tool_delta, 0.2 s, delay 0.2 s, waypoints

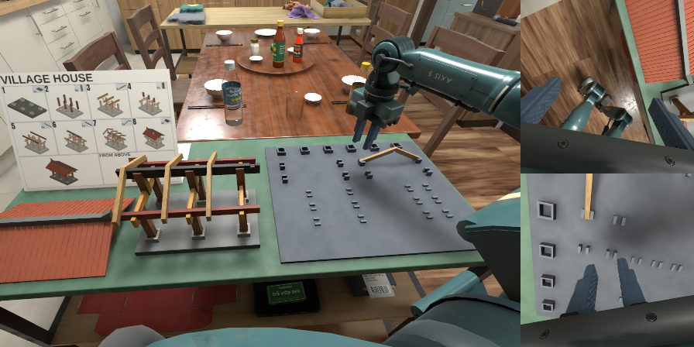R 262 372 521, -1 100 0, 47 0 -88, 26. L -447 220 124, -1 100 0, 48 0 88, 110. Base. Head -26 43. Camera 498, 0 68 73, 100 0 0

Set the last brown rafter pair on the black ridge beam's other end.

R597515523501500534500 L500500500 B500500500 E503500
